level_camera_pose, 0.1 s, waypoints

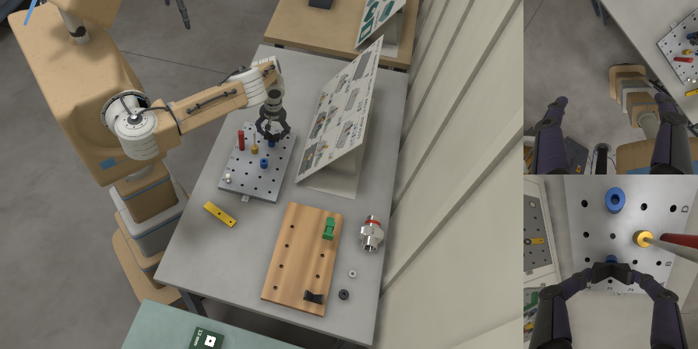R 42 1127 906, 0 100 -1, -96 1 28, 50, tips 0 -33 146, 0 34 146. L -277 810 1162, 0 100 0, 55 0 -84, 126, tips 0 75 146, 0 -74 147. Base. Camera 1207, 0 84 55, 100 0 0
R510782476500600499404501528050t500500500i500500500 L431703540500600500555500416126t500500500i500500500 B500500500

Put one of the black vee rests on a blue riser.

R510783476500600499404501528035t500515497i500476494 L431703541
